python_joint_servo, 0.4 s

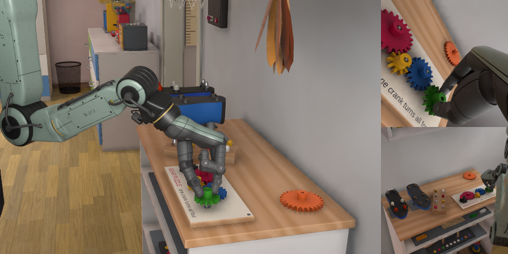R joints 58 -5 122 15 -76 -52, 367 -367 59, -4 -38 -93, 98 -20 4, 6, tips 20 38 149, 21 73 151, 8 54 76, -13 51 67. Torso joints 563. Base. Camera -154 -1148 508, 50 81 -32, 85 -52 1
arm.servo_j([1.010, -0.082, 2.137, 0.259, -1.328, -0.903])
arm.gripper.move(0.006)
arm.move_thumb(0.020, 0.038, 0.149)
arm.move_index(0.021, 0.073, 0.151)
arm.move_middle(0.008, 0.054, 0.076)
arm.move_ring(-0.013, 0.051, 0.067)
torso.move(0.563)
base.move(0.000, 0.000, 0.000)

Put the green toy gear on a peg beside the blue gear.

arm.servo_j([1.008, -0.093, 2.118, 0.260, -1.298, -0.911])
arm.gripper.move(0.000)
arm.move_thumb(0.024, 0.054, 0.144)
arm.move_index(0.024, 0.057, 0.144)
